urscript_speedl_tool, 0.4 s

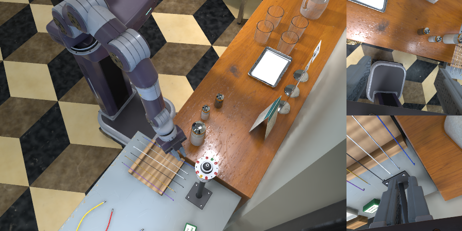R 5 1062 369, 33 90 -30, 80 -9 59, 15. L 171 727 885, 12 91 -39, -49 -28 -82, 94. Base. Camera 1170, -2 89 45, 100 2 0

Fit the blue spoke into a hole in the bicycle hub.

speedl(in_tool([-0.019, 0.018, 0.057, -0.16, -0.15, -0.62]), a=5) # right
rq_move(215) # right
speedl(in_tool([0.000, 0.000, 0.000, 0.00, 0.00, 0.00]), a=5) # left
rq_move(0) # left
set_base([0.000, 0.000, 0.000])
